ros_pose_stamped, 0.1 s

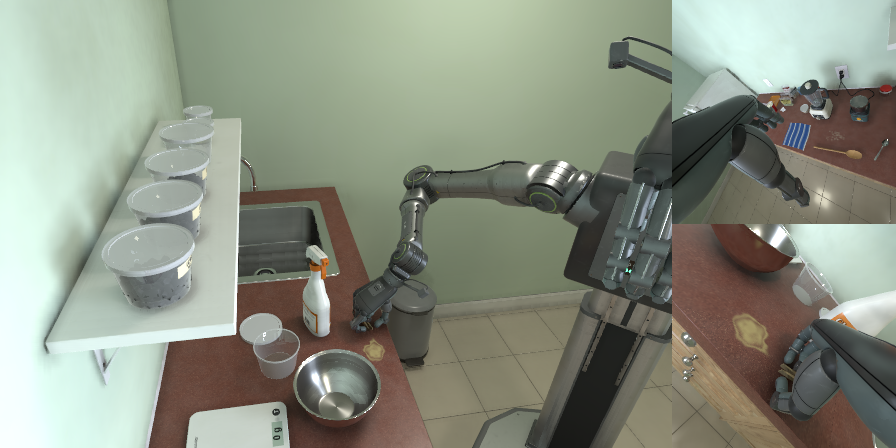R 363 -601 908, -4 -8 -100, 87 -49 0, 14, tips 21 33 128, 20 79 130, 8 52 88, -12 48 79, -26 47 71. L 703 -100 1577, 0 0 -100, -100 0 0, 114, tips 18 13 147, 25 -124 148, 5 -124 149, -15 -125 145, -33 -123 122. Camera 1226 -127 1846, -71 -49 -51, -58 82 2
right_pose: {position: {x: 0.3629, y: -0.6008, z: 0.9084}, orientation: {x: 0.862, y: 0.505, z: -0.036, w: 0.023}}
right_gripper: {position: 0.0141}
right_thumb: {thumb_x: 0.0206, thumb_y: 0.0333, thumb_z: 0.1281}
right_index: {index_x: 0.0204, index_y: 0.0787, index_z: 0.1301}
right_middle: {middle_x: 0.0076, middle_y: 0.0516, middle_z: 0.0883}
right_ring: {ring_x: -0.0117, ring_y: 0.0477, ring_z: 0.0786}
right_little: {little_x: -0.0257, little_y: 0.0467, little_z: 0.0711}
left_pose: {position: {x: 0.7029, y: -0.1000, z: 1.5772}, orientation: {x: -0.707, y: 0.707, z: 0.002, w: 0.000}}
left_gripper: {position: 0.1142}
left_thumb: {thumb_x: 0.0179, thumb_y: 0.0126, thumb_z: 0.1470}
left_index: {index_x: 0.0251, index_y: -0.1241, index_z: 0.1484}
left_middle: {middle_x: 0.0048, middle_y: -0.1245, middle_z: 0.1491}
left_ring: {ring_x: -0.0149, ring_y: -0.1251, ring_z: 0.1447}
left_little: {little_x: -0.0334, little_y: -0.1229, little_z: 0.1224}

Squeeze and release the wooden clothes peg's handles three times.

right_pose: {position: {x: 0.3631, y: -0.6010, z: 0.9068}, orientation: {x: 0.862, y: 0.505, z: -0.036, w: 0.023}}
right_gripper: {position: 0.0144}
right_thumb: {thumb_x: 0.0206, thumb_y: 0.0327, thumb_z: 0.1282}
right_index: {index_x: 0.0203, index_y: 0.0787, index_z: 0.1301}
right_middle: {middle_x: 0.0075, middle_y: 0.0517, middle_z: 0.0884}
right_little: {little_x: -0.0255, little_y: 0.0468, little_z: 0.0713}
left_pose: {position: {x: 0.7029, y: -0.1002, z: 1.5771}, orientation: {x: -0.707, y: 0.707, z: 0.002, w: 0.000}}
